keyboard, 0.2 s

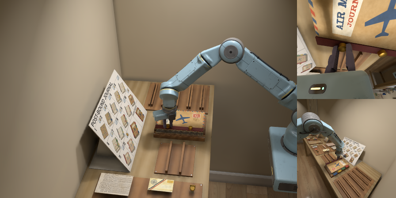R 39 1175 1328, -1 100 -1, 97 1 26, 19. Base. Camera 1240, -3 61 79, 100 5 0

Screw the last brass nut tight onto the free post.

> s3 e24 x19
